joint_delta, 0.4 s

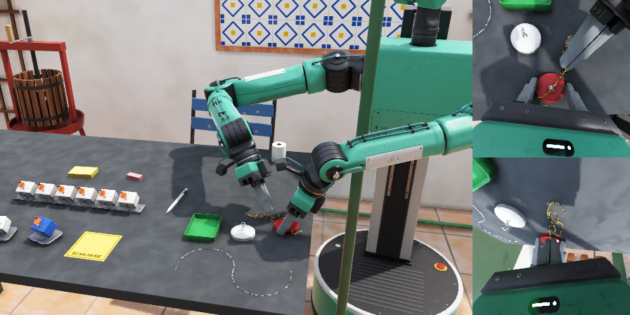R joints 61 66 -62 102 99 -58 115, 623 -316 38, 32 55 -77, -94 7 -34, 0. L joints 91 -12 -104 52 114 -56 147, 644 -264 15, 0 -45 -89, -100 1 0, 59. Torso joints 524. Camera 1555 -36 638, -84 -33 -43, -36 93 -1

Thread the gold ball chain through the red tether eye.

R500500500499500500500514 L499500500500500499500519
